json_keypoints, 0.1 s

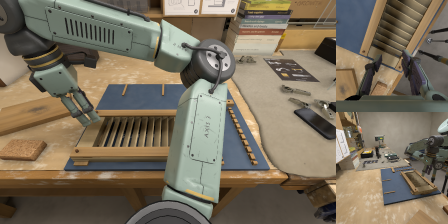R 526 223 158, 6 -13 -99, -90 -43 0, 51. Base. Head 0 44. Camera 238 0 433, 72 0 -69, 0 -100 0
{"arm": {"points": [518.5, 238.1, 276.6, 557.6, 237.8, 157.8, 494.0, 207.3, 157.9]}, "base": [0.0, 0.0, 0.000], "head": [0.001, 0.767]}

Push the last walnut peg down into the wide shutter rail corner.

{"arm": {"points": [537.6, 224.7, 288.4, 594.5, 234.7, 170.9, 508.0, 175.2, 170.8]}, "head": [0.002, 0.767]}
